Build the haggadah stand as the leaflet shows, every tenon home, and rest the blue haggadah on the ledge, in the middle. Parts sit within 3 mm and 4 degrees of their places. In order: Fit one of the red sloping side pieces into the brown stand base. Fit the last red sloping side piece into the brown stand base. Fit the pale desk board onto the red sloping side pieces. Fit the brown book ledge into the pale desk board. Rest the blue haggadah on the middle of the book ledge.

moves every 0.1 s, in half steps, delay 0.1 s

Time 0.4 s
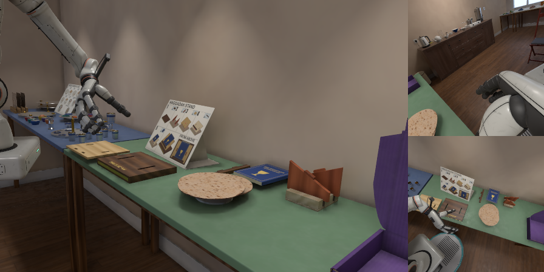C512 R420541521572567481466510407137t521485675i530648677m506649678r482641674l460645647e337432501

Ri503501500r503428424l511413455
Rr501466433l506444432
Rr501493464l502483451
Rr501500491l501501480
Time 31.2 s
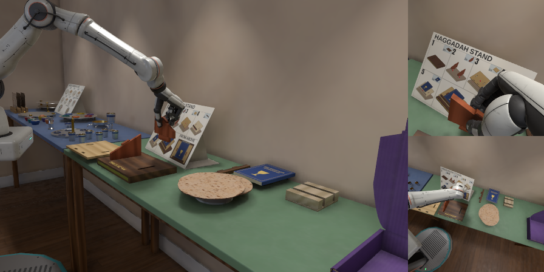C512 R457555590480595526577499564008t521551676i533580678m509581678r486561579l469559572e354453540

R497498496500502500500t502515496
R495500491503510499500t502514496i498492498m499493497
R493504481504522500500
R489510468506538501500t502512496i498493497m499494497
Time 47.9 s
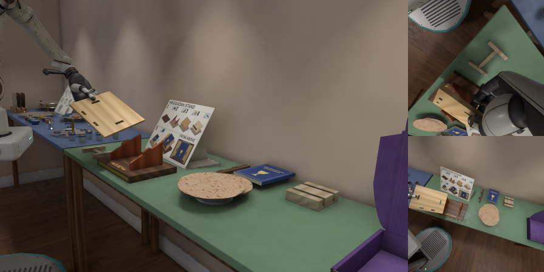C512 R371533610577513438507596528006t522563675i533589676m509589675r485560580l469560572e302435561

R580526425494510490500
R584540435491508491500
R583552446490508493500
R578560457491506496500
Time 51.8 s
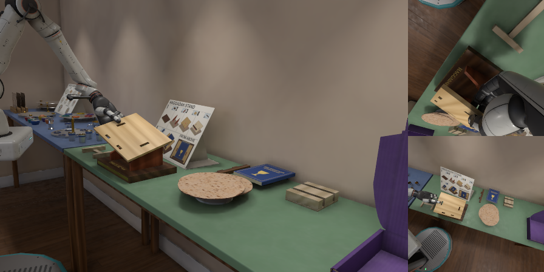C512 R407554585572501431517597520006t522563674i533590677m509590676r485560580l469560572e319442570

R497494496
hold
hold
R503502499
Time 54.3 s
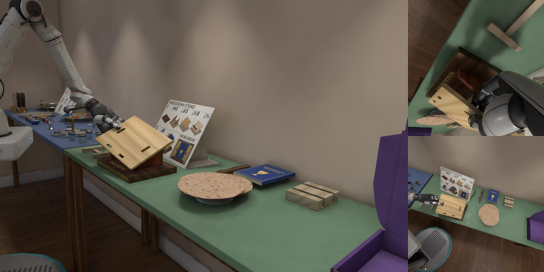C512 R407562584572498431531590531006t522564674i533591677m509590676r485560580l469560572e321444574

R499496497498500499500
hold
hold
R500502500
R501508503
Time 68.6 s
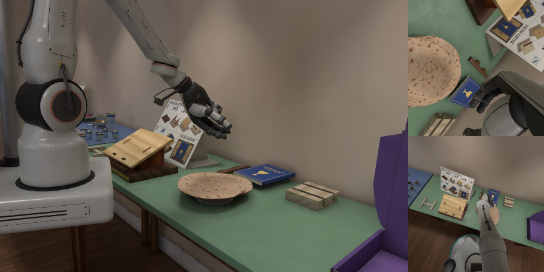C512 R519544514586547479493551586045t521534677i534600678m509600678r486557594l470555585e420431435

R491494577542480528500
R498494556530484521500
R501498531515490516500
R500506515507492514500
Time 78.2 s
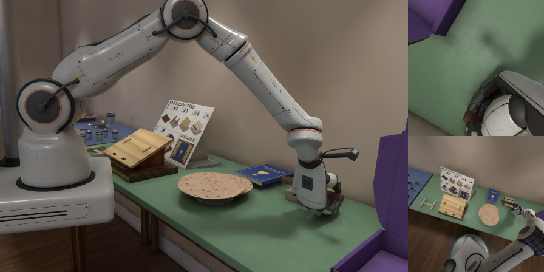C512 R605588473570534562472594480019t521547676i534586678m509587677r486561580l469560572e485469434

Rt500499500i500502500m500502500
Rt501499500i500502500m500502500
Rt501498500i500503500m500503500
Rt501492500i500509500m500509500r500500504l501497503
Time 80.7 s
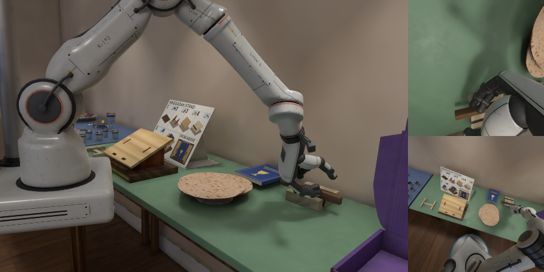C512 R592574470587544521451579537043t521535677i534598678m509598678r486557594l470555584e472454435

R491466515531558523500
R499470517532558521500
R506474520534558522500
R511480523533556524500
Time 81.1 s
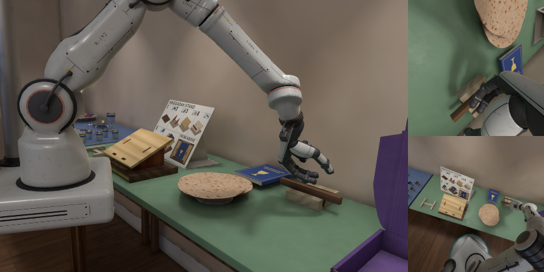C512 R590569472583556497461560570043t521535677i534598678m509598678r486557594l470555584e468451437

R511490525533556524500
R507498528533556524500
R504504529532556526500
R504506529534556527500
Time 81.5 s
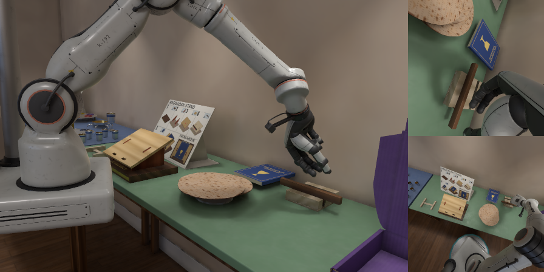C512 R591567477562576480493531595043t521535677i534598678m509598678r486557594l470555584e471454439

R504508529532556526500
R503510526532556526500
R504510524532556526500
R503510521532556526500
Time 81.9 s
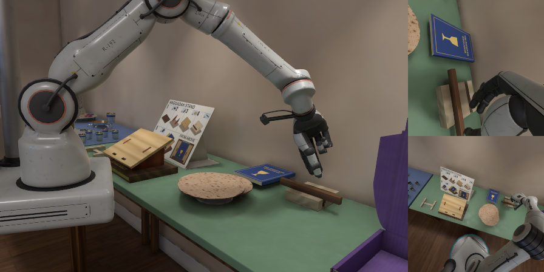C512 R591570483538590479525512596043t521535677i534598678m509598678r486557594l470555584e475458441

R503510521529554527500
R503510521528550524500
R501510516522542519500
R500506509516528514500
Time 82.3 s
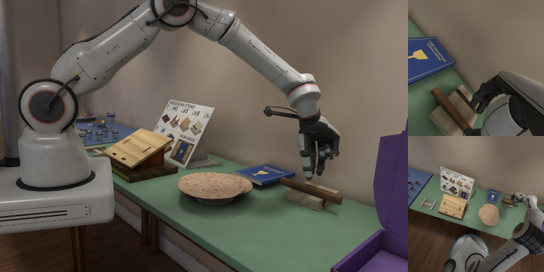C512 R591574489508599493565500576043t521535677i534598678m509598678r486557594l470555584e478462442

R498500504509516509500
R500498500
hold
R498498499
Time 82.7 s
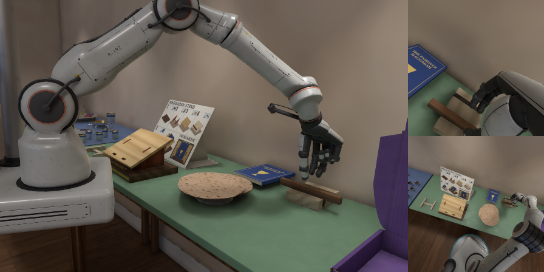C512 R591575491500600500575500566043t521535677i534598678m509598678r486557594l470555584e479463442

hold
R498504499t500501500
R498516499501502498500t501508499i499497500m500496499r500500499l501500499
R496528498t500503500i499498500m500497500r500501500l501500500
R496536498499502497500t501505499m500497499
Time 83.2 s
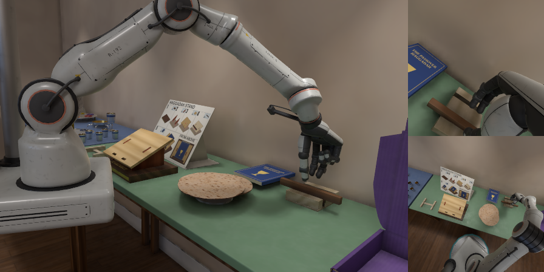C512 R591576491501600500575499566042t521535677i534598678m509598678r486557594l470555584e480464442

R498538499t501513497i499494499m500494498r500501497l500501498
R498534499t500501500i500499500m500499500r499500500l500500501
R499524497t500506498i500497499m500497499r500500498l500500498
R499516497t499492502i501502501m500503502r500499502l500500502
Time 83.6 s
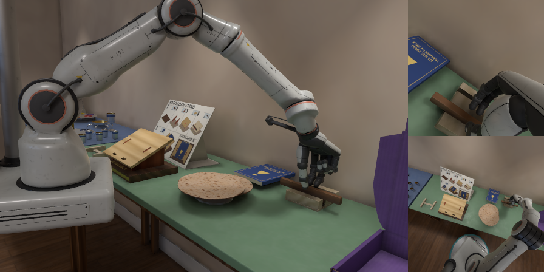C512 R591585491502600500576499565024t522547675i533593677m509592676r486558592l470556583e482467443

R498510499m500502501l500500501
Rr500500502
R498498499
Rt500499500
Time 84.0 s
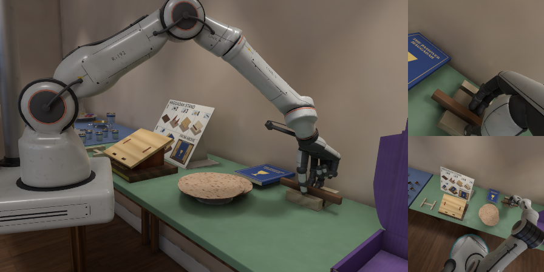C512 R591588491502600500576499565033t521540677i534595678m509594678r486557593l470556584e483468444

hold
Rt500507500i500493500m500494500
Rt500512500i500488500m500489500
Ri500488500m500488500
Rt501509497i499495498m500496498r500500499l501500499
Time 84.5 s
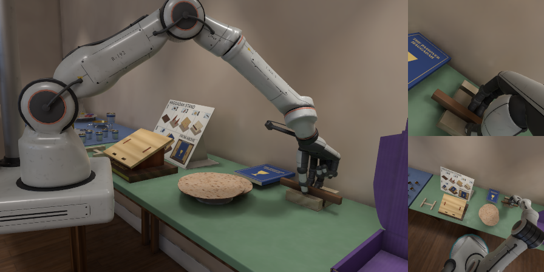C512 R591587491502600500576499565019t521547677i534586679m509587678r486557594l470555585e483468444

Rt502520493i498490496m499491496r500500496l501500496
hold
R498494499t503524492i498486496m499488495r500500496l501501496
R498486499t504531488i497483494m499485493r500500496l501501496
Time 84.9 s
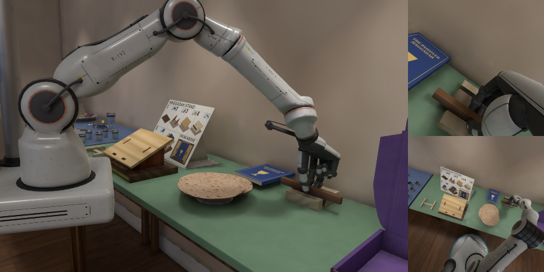C512 R591587491502600500576499565011t521552675i533584677m509584677r486557591l470556582e483468444

R496470500t504530488i497484494r500500496
R490456502502502501500t503528489m499486494r500501496l500501497
R472446507503504499500t503525491i498486495m500487495r500501496l500501497
R448440513503508499500t503524491m500488495r500501496l500501497
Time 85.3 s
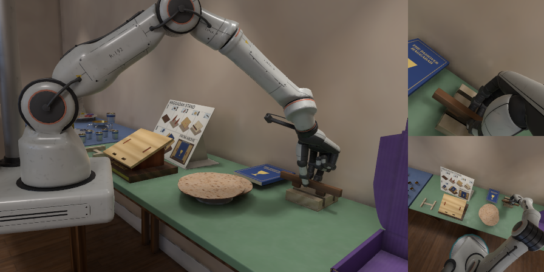C512 R589580491502600501577498564010t521552676i533583678m508583677r486557586l470557577e480465443

R423438524505512498500t503522492i498487496m500489495r499501496l500501497
R407442530507512499500t502520493i498489496m499490495r499501497l500501497
R397448532508512497500t502519493r499502498
R394448534507512494500t502518494i498490496m499491496r500502498l500501498
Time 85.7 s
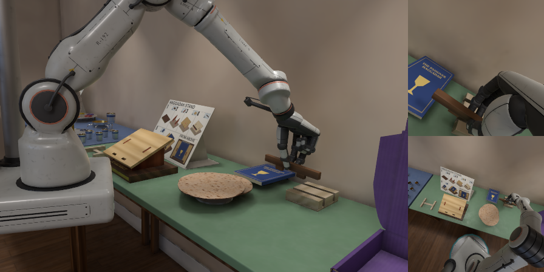C512 R575569496504600505581494558011t521552676i534583678m509583677r486558581l469558574e466451443

R392450534507512494500t502517494l500501499
R394452534507510494500t502518494i498490497r500502499
R391456535507508494500
R390462537508506493500
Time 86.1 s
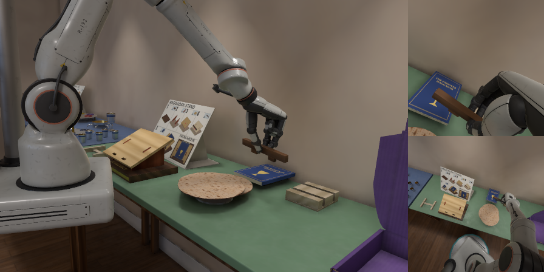C512 R550556506512599511586485548011t521551676i533583678m508583677r486560580l469560572e444438441

R383470543508504493500
R375478550510500493500
R370486552509498495500
R367492553508498497500
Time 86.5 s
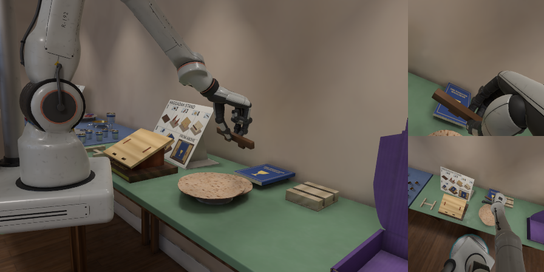C512 R524549517519597517586475544011t521551676i533583678m508583677r486561580l469560572e425432435

R365500552506496496500
R364506551505492498500
R362508551505490498500t501517494m500492496
R366508550505490498500
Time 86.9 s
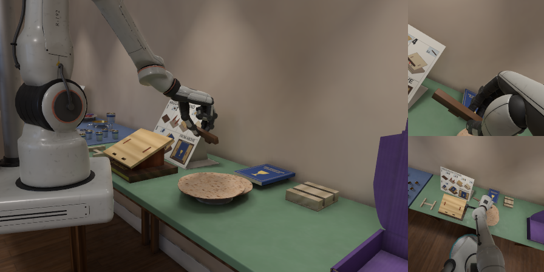C512 R498549528522595522584470545011t521551676i533583678m508583677r486561580l469560572e415431429

R368510551505488498500
R373512549503488499500
R374514547503488499500
R377518547501488498500t502519494m500491496
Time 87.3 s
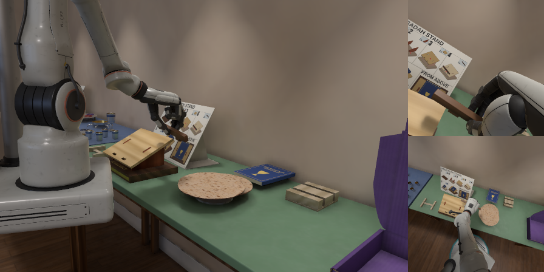C512 R466551540524593527580465550011t521551676i533583678m509583677r486561580l469560572e413431430

R377526542499490497500
R379534538499490497500
R379542532498492495500
R380552526494494493500
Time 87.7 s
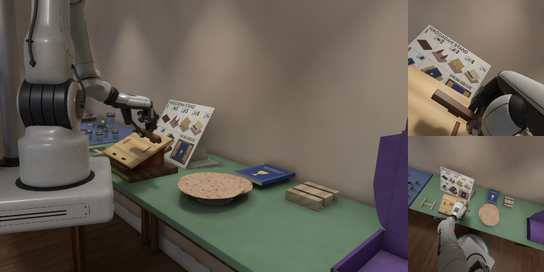C512 R439558549526592528575462554011t521551676i533583678m509583677r486561580l469560572e411432441

R384556521495494491500t501518494
R391556520497496492500
R414546515498498495500
R440532510500498496500
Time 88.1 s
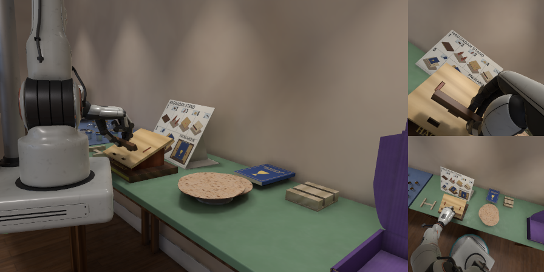C512 R418568553532591526571459557011t521551676i533583678m509583677r486561580l469560572e399438459

R467516505
R487506500t501517495i499491497m499492497
hold
hold
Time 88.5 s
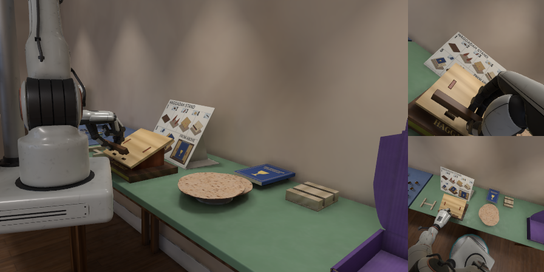C512 R409573555534590526570457557011t521551676i533583678m509584677r486561580l469560572e392442465

hold
Rt501515495i498492497
Rm499493497
R503498499t501514496
hold
Rt502514495
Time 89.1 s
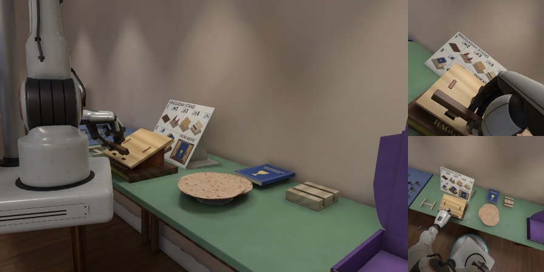C512 R409573555534590526570457557011t520551676i533583678m508584678r486561580l469560572e392442464

Rt502515495m500493497
hold
R501500498
R503504499500502500500t502516494m500492496
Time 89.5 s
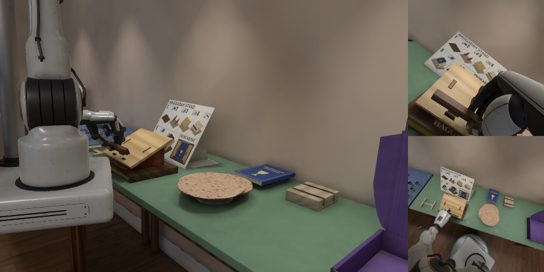C512 R409573555534590526570457557011t520551676i533583678m509584678r486561580l469560572e393442464

R504508500502504501500
R506514501
R508516502502502501500t502519494i499491497m499491496
R507516503t502522493i499489496m499490496
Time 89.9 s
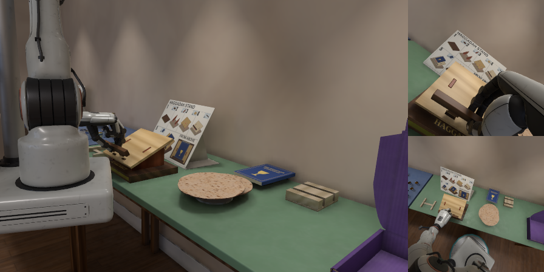C512 R410575555534590526571457556011t521551676i533583678m509583677r486561580l469560572e392443466

R505514503
R507516503i498489496
R507516503t502521493
R507514503t502520494i498490497
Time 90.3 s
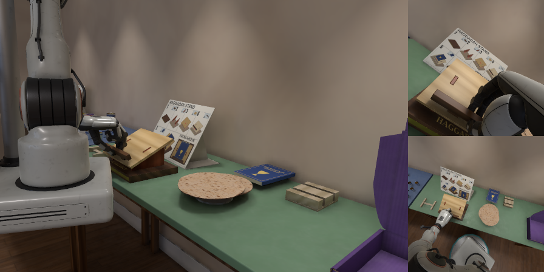C512 R411579556534590527571457555011t521551676i534582678m509583677r486561580l469560572e391446470

R505510503
R504506500t502518494i498491497m500491496
Rt502517494i498492497m500492496
Rt502516495m500493497
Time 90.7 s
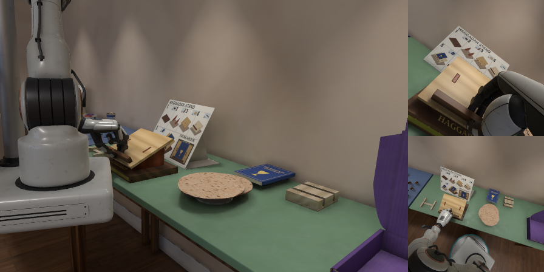C512 R412581557534590527571457555011t521551676i534582678m509583677r486561580l469560572e390447472

Rt502514495i499493497
Rt501511497i499495498m499495498
R503500499t500504499i500498499m500498499
R501498498t500499500i500501500m500501500
Rt500499500i500501500m500501500
Rt500498500i500502500m500502500
Rt500498500i500502500m500502500
R501496498t500494500i500506500m500506500r500499502l500499502
R497490497t501489500i500511500m500511500r500500505
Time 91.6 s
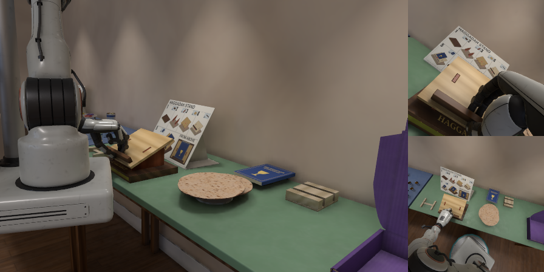C512 R412581557534590527571457555017t520548676i534585678m509586677r486561580l469560572e390447472

R494480493t501489500i500511500m500511500r500498505l501497507
R488464488r500497509l502496506
R484454486t500496500r500497508l501498507
R486458487r500499507l501499505
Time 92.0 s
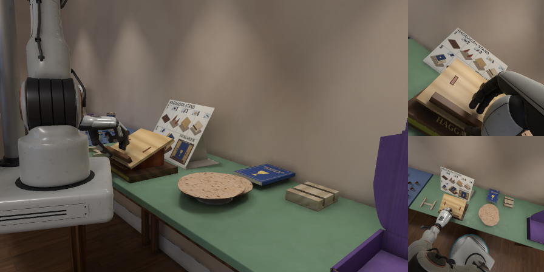C512 R410577556534590527571457555040t521537676i534597678m509597677r486559586l469556578e391445468

R491470491r500500503l500501504
R496484494r500500502l500500503
hold
hold
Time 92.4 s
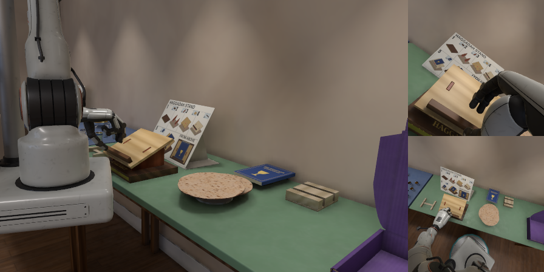C512 R408570554534590527571457555042t521535676i534597678m509598677r486557593l469556584e393441462

hold
Rt500497501i500506501m500501501l501500500
Rt500477503i500527499m500516501r499500508l501499502
Rt498449497i499560488m499546495r497515540l501501524
Rt499431484i497568478m498570481r495563563l495529557
